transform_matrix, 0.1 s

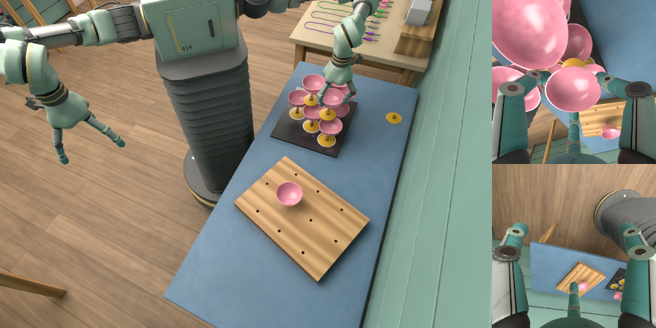R 437 -329 386, 0 0 -100, -57 82 0, 142, tips 0 -82 147, 71 41 147, -71 41 147. L 315 414 198, 0 -1 -100, 63 77 -1, 76, tips 0 45 146, 40 -23 146, -40 -23 146. Base. Camera 986 -1 952, -54 6 -84, 23 97 -8
right matrix: -0.820 -0.573 0.001 0.437 -0.573 0.820 0.001 -0.329 -0.001 0.000 -1.000 0.386; gripper: 0.142; thumb: 0.000 -0.082 0.147; index: 0.071 0.041 0.147; middle: -0.071 0.041 0.147
left matrix: -0.774 0.633 0.000 0.315 0.633 0.774 -0.007 0.414 -0.005 -0.006 -1.000 0.198; gripper: 0.076; thumb: 0.000 0.045 0.146; index: 0.040 -0.023 0.146; middle: -0.040 -0.023 0.146
base: 0.000 0.000 0.000

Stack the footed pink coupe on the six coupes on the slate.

right matrix: -0.820 -0.573 0.001 0.437 -0.573 0.820 0.000 -0.329 -0.001 0.000 -1.000 0.386
left matrix: -0.774 0.633 0.000 0.315 0.633 0.774 -0.008 0.414 -0.005 -0.006 -1.000 0.197; gripper: 0.079; thumb: 0.000 0.047 0.146; index: 0.042 -0.024 0.146; middle: -0.042 -0.024 0.146
